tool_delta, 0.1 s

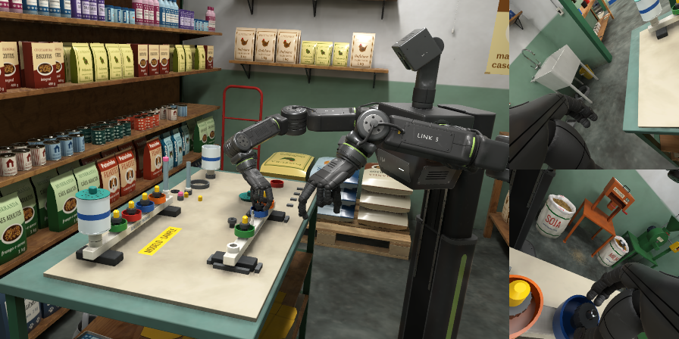R 43 494 1319, 0 100 -1, 76 -1 -65, 35, tips 13 16 105, 20 63 106, 6 64 106, -8 34 55, -18 33 50. L 155 334 872, 0 100 0, 91 0 42, 69, tips 13 2 105, 20 -80 105, 5 -80 105, -8 -33 55, -18 -33 50. Base. Camera 598, 1 28 96, 100 -5 0

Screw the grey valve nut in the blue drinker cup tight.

R501499500501500499500t500500500m500500500r500500500l500500499 L501501499500500500499t500499500i500500500m500500500r500499499l500500500 B500500500
